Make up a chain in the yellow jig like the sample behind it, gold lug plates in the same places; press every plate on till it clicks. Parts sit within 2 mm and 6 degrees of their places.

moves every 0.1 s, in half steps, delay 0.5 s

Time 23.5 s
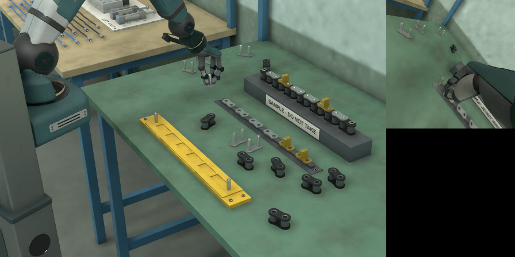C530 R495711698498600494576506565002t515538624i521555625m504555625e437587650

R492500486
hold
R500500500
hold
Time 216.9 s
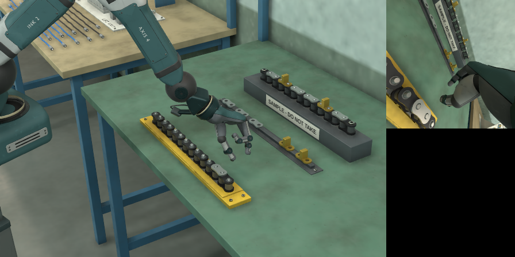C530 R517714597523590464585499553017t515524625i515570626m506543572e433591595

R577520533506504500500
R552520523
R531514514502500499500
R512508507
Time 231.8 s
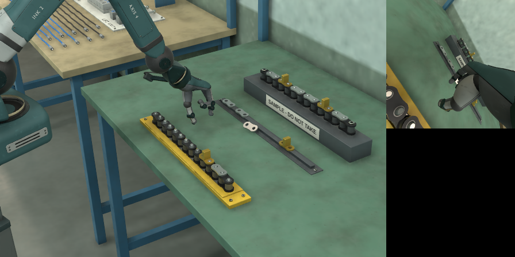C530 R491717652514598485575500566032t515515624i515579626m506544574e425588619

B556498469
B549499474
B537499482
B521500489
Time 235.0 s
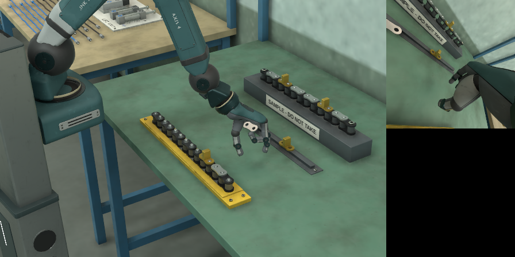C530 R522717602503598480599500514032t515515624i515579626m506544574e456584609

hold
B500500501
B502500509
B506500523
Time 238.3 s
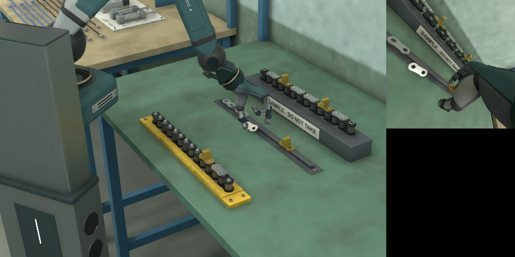C530 R528717638506598481595500530032t515515624i515579626m506544574e461584635

B501500511
B503500528
R499498502 B504500546
R499500504 B505500556
B504500555
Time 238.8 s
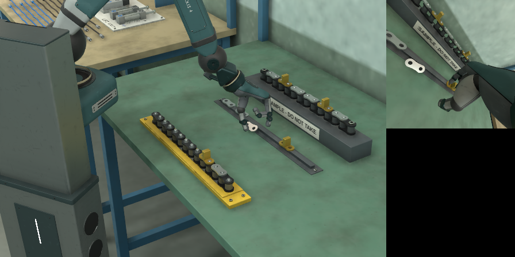C530 R528717636506598480596500530032t515515624i515579626m506544574e461584634

R500500500 B504500545
B502500527
hold
R501500498
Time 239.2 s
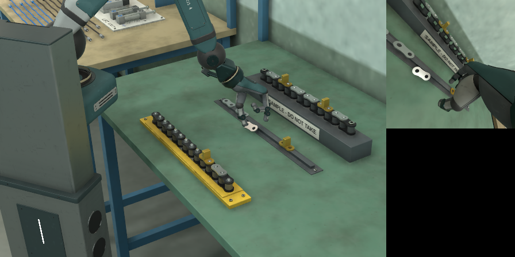C530 R527717646507598481593500536032t515515624i515579626m506544574e461584639

hold
hold
hold
R500506500
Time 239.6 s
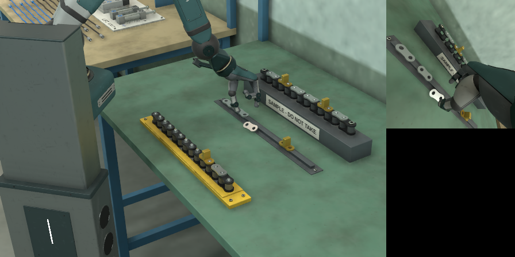C530 R523717664510598482588500548032t515515624i515579626m506544574e458584648

R502516499
R504530501
R506538500
R506534500
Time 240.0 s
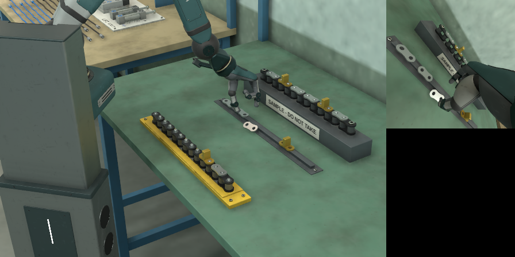C530 R523717664510598482588500548032t515515624i515579626m506544574e458584648

R504522499
R500510500
hold
R501500502
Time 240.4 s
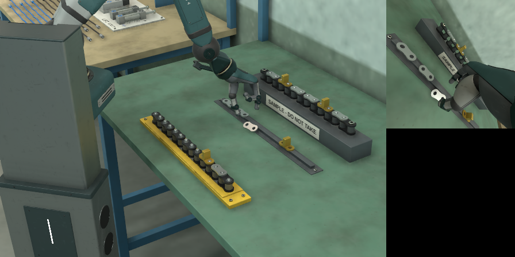C530 R524721664510598482588500548032t515515624i515579626m506544574e462588649

hold
Rt500494500i500505500
R502498499501502498500t500482500i500517500
R504498499505506497500t500481500i500519500
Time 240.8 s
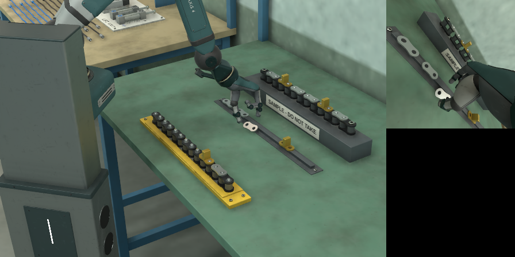C530 R524725664510598481588500548032t515515624i515579626m506544574e464591649

R509496495510512491500
R515494494515516488500
R519492495520520482500
R523490494523520477500
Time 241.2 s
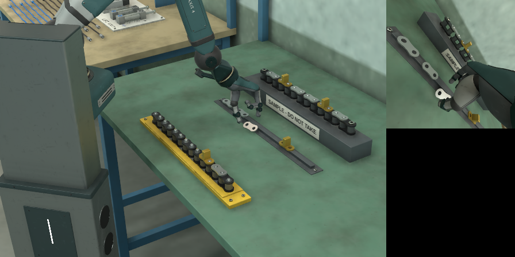C530 R525725664510598482588500548033t515514624i515580626m506544574e464591649

R525490491524518473500
R527490491523516471500
R525494493521514471500
R523500494518512474500
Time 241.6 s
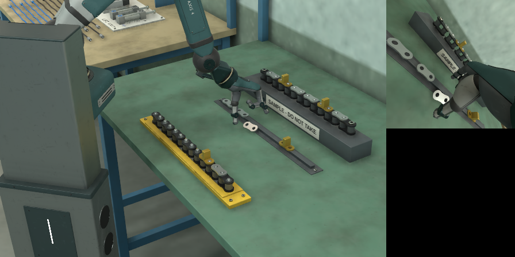C530 R527724664514598487591492541062t515495624i515599626m506544574e465591649

R517504495513508480500
R512504497510504485500
R506508498506502490500
R504512499
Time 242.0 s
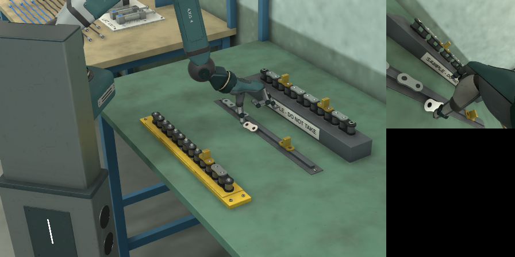C530 R532722663531595500592470525062t515495624i515599626m506544574e468595648

R502512499
R499516498
R492516494
R483516490499502498500
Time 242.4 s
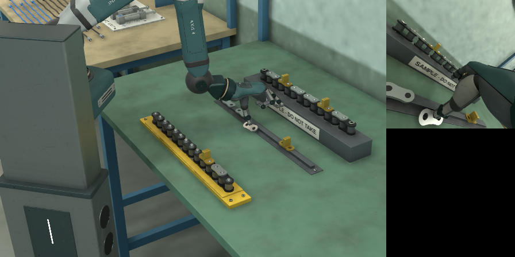C530 R537722662545589508587454515062t515495624i515599626m506544574e474602647

R477516485499502498500t500496500
R477512485
R475506486499502498500t499496499
R477500485
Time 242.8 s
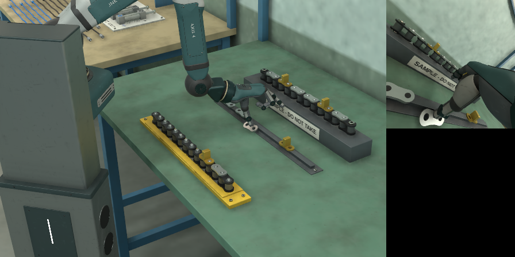C530 R537723662546589508587454515061t515495624i515599626m506544574e474602647

R475498486500502500500t500501500
R477498485500502500500
R477500485500502500500
R479500485500502500500
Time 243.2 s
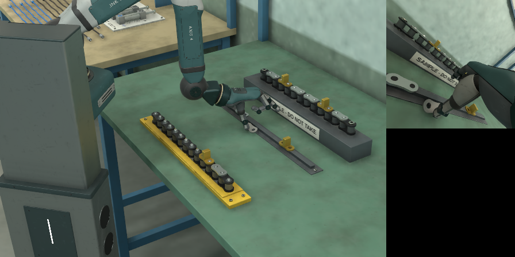C530 R533725659546589507588454514062t516494625i515599626m506544574e474603646

R485498492
R495492497
R500484500
R500480500500500500500
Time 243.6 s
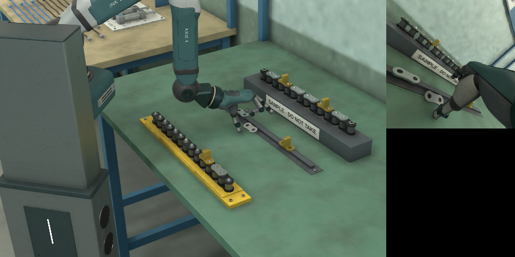C530 R528725657546588507588453512062t515494625i515599626m506544574e475603645

R498484499
hold
hold
R502500501
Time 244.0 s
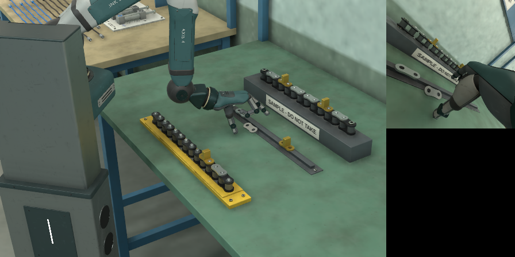C530 R525723655546588506588453511062t515495625i515599626m506544574e474601644

Rt500505500i500495500
R500500500499500502500t500511500i500488500
R500500500500500506500
R499498502497500513500t500509499i500490499
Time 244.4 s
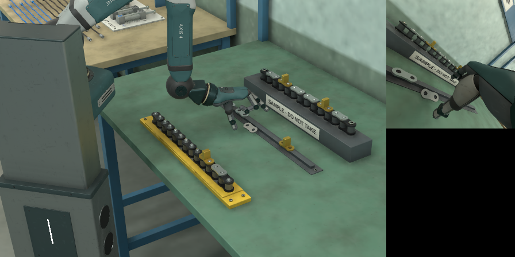C530 R525721655546588506588453511062t515495625i515599626m506544574e472599644

R497498505498498521500t500509500i500489500
R498498507495498528500t500510500i500488500
R498498507497498534500t500511500i500495500
R498498507495498536500t500503500i500499500
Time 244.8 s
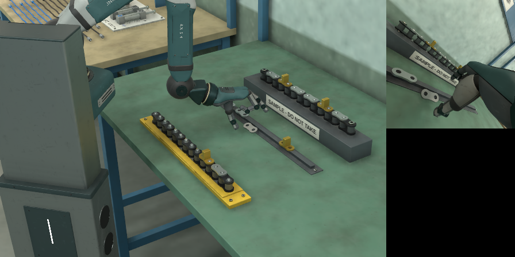C530 R525721655545589506588454512050t515502625i515590626m506544574e472599644

R497498505495498536500t500501499i500495499m500500499
R497498505493498537500t500502500i500497500m500500501
R498498507493498537500t500502500i500497500m501500500
R496498507495498536500t500507499i500495499m500500498
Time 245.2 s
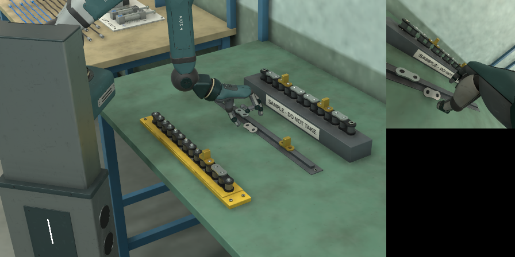C530 R524721655533594504593467513034t515512625i515579626m506544574e468594644

R496498507495500536500t500501500i500498500m499500500
R498500507495500536500i500502500m499500501
R498502507494498533500
R497504505495498526500
